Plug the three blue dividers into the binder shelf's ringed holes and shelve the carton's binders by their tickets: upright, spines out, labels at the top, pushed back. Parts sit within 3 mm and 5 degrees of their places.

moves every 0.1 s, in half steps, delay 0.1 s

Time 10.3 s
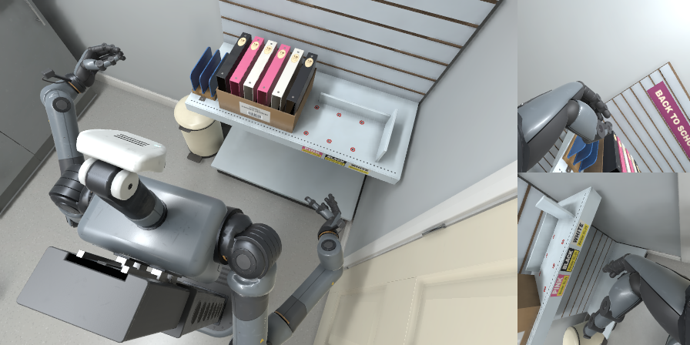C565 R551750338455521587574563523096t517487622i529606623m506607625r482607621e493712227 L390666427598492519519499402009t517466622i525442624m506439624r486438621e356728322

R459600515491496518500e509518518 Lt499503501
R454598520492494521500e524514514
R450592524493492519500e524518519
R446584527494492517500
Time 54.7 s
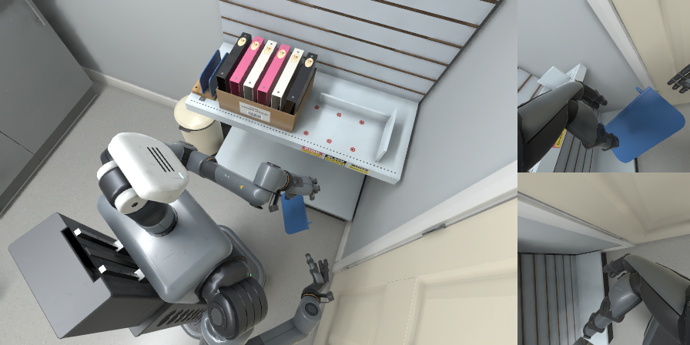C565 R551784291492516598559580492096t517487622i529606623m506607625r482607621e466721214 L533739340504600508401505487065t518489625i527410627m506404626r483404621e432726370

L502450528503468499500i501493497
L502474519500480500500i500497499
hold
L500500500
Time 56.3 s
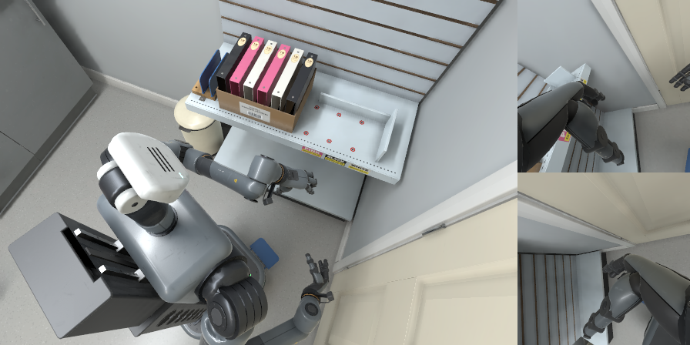C565 R551784291492516598559580492096t517487622i529606623m506607625r482607621e466721214 L529737343505600508400505494096t517513622i529395624m506393624r482393621e427726373

L482532491500538500500
L482532491498538499500
L480532490498536499500
L480532490500536500500
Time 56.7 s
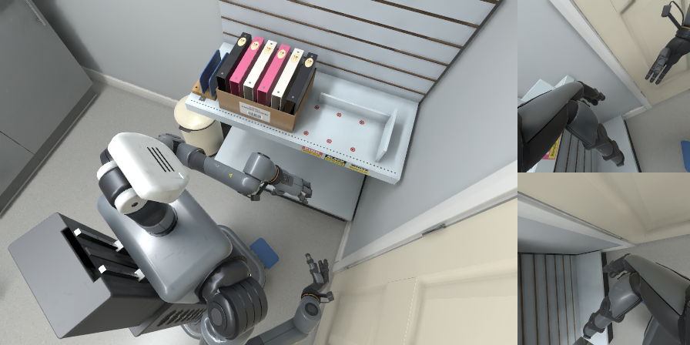C565 R551784291492516598559580492096t517487622i529606623m506607625r482607621e466721214 L525744341507600506403505522096t517513622i529395624m506393624r482393621e420724378

L482532491500536500500
L486532493500536500500
L486532493498536499500
L486530493498536499500
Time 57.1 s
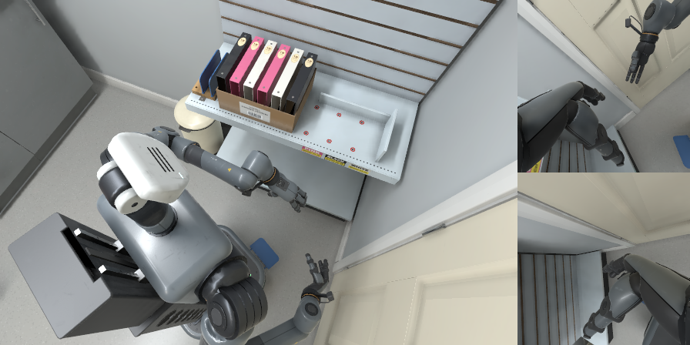C565 R551784291492516598559580492096t517487622i529606623m506607625r482607621e466721214 L522751338508600504412505548096t517513622i529395624m506393624r482393621e416720383

L487530495500536500500
L487530495499536502500
L489532495499536502500
L491532496500536500500
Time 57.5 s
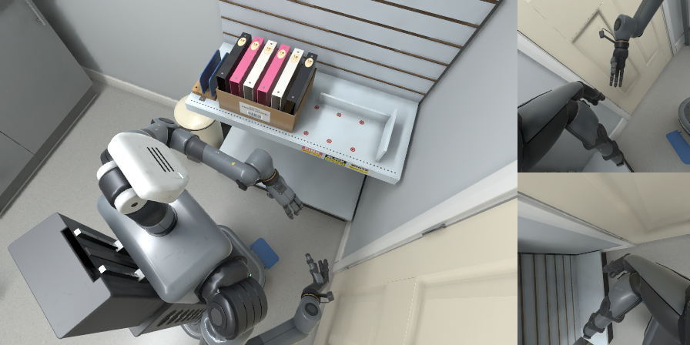C565 R551784291492516598559580492096t517487622i529606623m506607625r482607621e466721214 L519758337509600502428505570096t517513622i529395624m506393624r482393621e416716388

L490532497500536500500
L490530497500536500500
L492530498500536500500
L494530499500536500500
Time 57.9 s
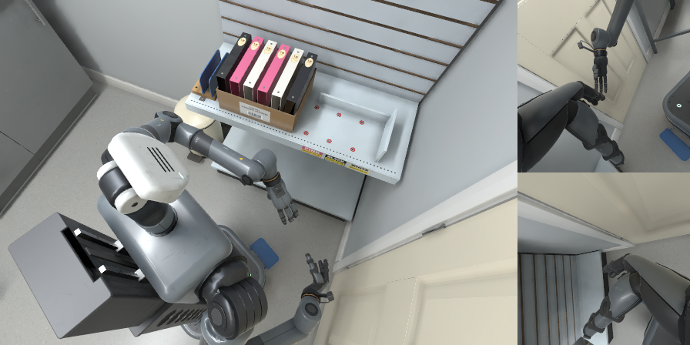C565 R551784291492516598559580492096t517487622i529606623m506607625r482607621e466721214 L517765336509600500450505586096t517513622i529395624m506393624r482393621e420712392

L494532499500536500500
L496532500502536501500
L495532502502538501500
L496530503500538500500
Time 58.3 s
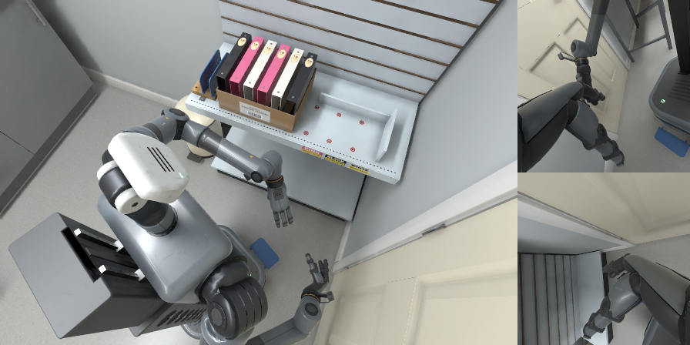C565 R551784291492517598559580492096t517487622i529606623m506607625r482607621e466721214 L515772336508600498475504597096t517513622i529395624m506393624r482393621e427710393

L498530504500536500500
L498532504502536501500
L498532504502536501500
L498530504502536501500
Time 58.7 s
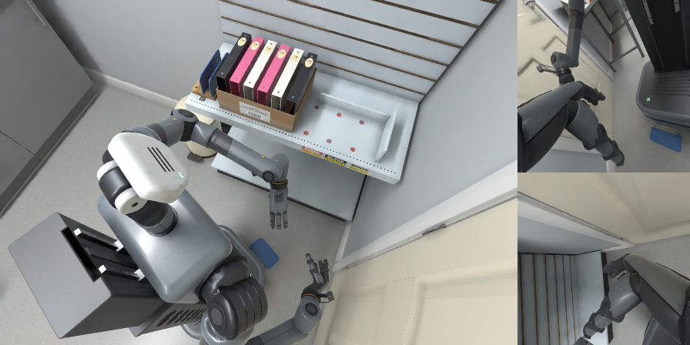C565 R551784291492517598559580492096t517487622i529606623m506607625r482607621e466721214 L515779337507600496503503600096t517513622i529395624m506393624r482393621e435710391

L498530504502536501500
L498532504503536499500
L498532504501536498500
L498532504500536500500
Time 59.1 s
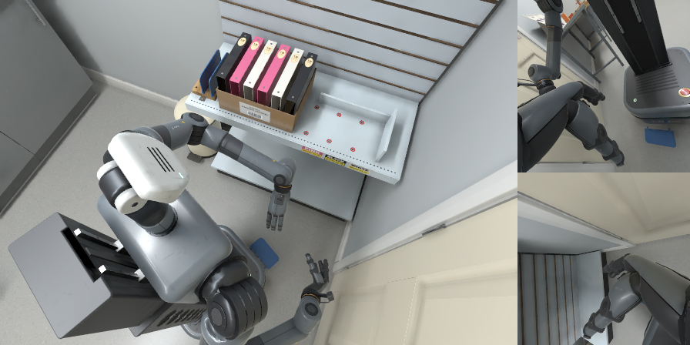C565 R551784291492517598559580492096t517487622i529606623m506607625r482607621e466721214 L514786337506600496529502596096t517513622i529395624m506393624r482393621e443710387

L500530504502536501500
L498530504502534501500
L499524502502528501500
L499514502502518501500
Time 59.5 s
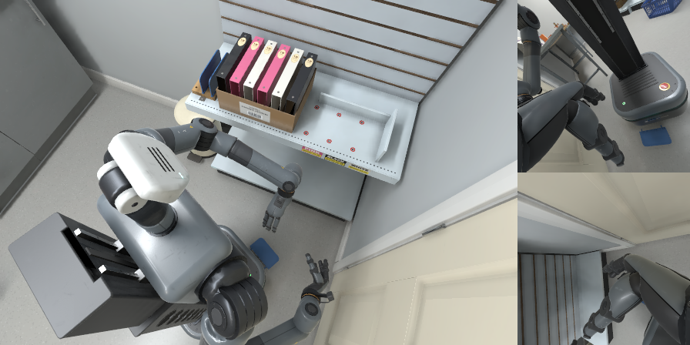C565 R551784291492517598559580492096t517487622i529606623m506607625r482607621e466721214 L514792338504600495554502584096t517513622i529395624m506393624r482393621e451710382

L499506502501508498500
hold
L500500500500500500500
hold
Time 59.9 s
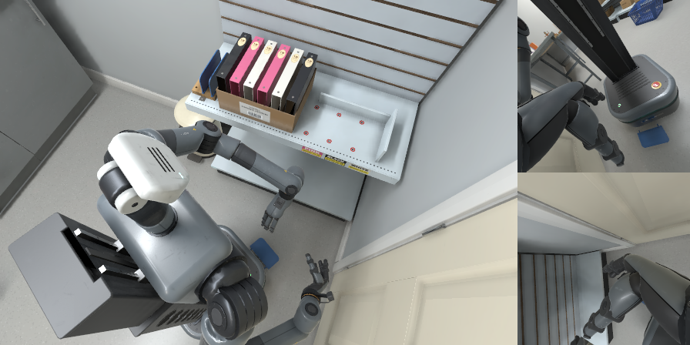C565 R551784291492516598559580492096t517487622i529606623m506607625r482607621e466721214 L514794339504600495561502579096t517513622i529395624m506393624r482393621e453710380

hold
B499500499
L500500500 B495500489
B487500471
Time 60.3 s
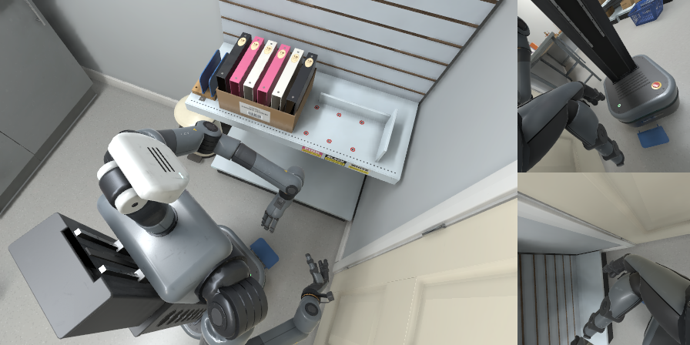C565 R551784291492516598559580492096t517487622i529606623m506607625r482607621e466721214 L514794338503600495561502579096t517513622i529395624m506393624r482393621e453710380

B480501453
R498498495 L498498495 B476501445
B478501452
R500500500 B485501469
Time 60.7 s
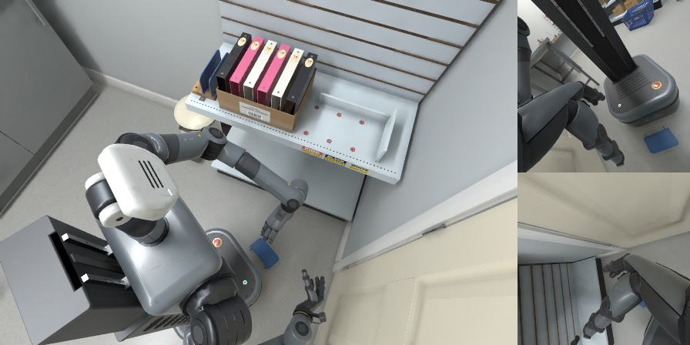C565 R546784273503516599558580485096t517487622i529606623m506607625r482607621e452721206 L514794324503600495569502572096t517513622i529395624m506393624r482393621e459710373

hold
R502502505 L502502505
hold
hold
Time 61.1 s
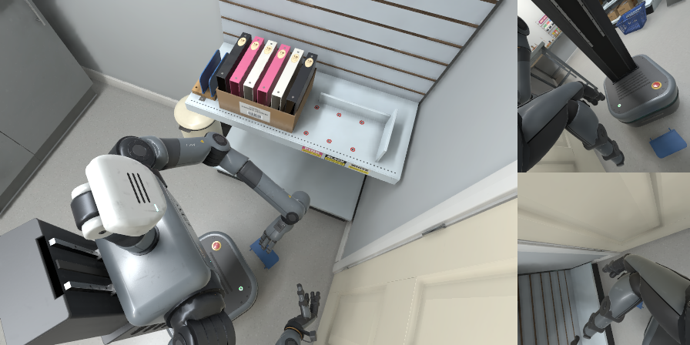C565 R542784264509516598557580482096t517487622i529606623m506607625r482607621e444721203 L513795318503600495573502568096t517513622i529395624m506393624r482393621e461710369

hold
hold
hold
hold
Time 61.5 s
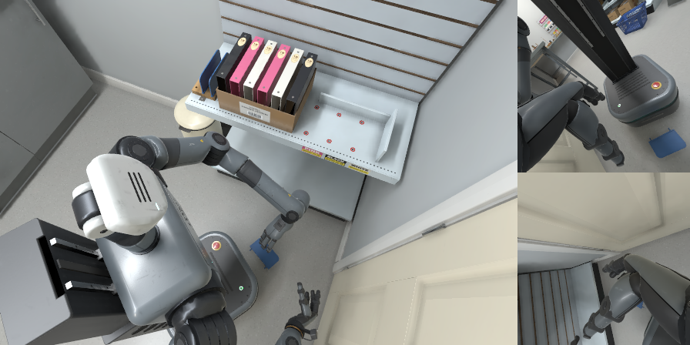C565 R542784265508516598557580482096t517487622i529606623m506607625r482607621e445721204 L513794318503600495573502568096t517513622i529395624m506393624r482393621e461710369

R500502500 L500502500
R500506500e500508500 L500506500e500508500
R500514500e500514500 L500514500e499514502
R500520500e500522500 L500520500e499522502
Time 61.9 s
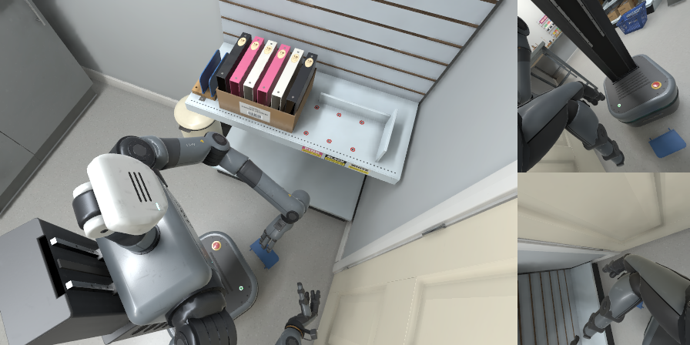C565 R542785265508517598557580482096t517487622i529606623m506607625r482607621e445722204 L513795318503600495573502568096t517513622i529395624m506393624r482393621e461711369

R500526500e500528500 L500526500e500528500
R500532500e500534500 L500534500e500534500
R500538500e500538500 L500540500e500538500
R500546500e502542501 L500544500e501542498
